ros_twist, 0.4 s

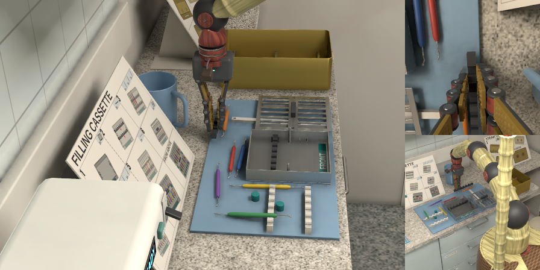R 748 -358 51, 0 0 -100, 97 -26 -1, 11. Camera 934 1060 884, -9 -85 -52, -99 13 -4

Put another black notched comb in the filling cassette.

twist: {linear: {x: -0.121, y: 0.139, z: 0.095}, angular: {x: 0.00, y: 0.00, z: 0.00}}
gripper: {position: 0.007}
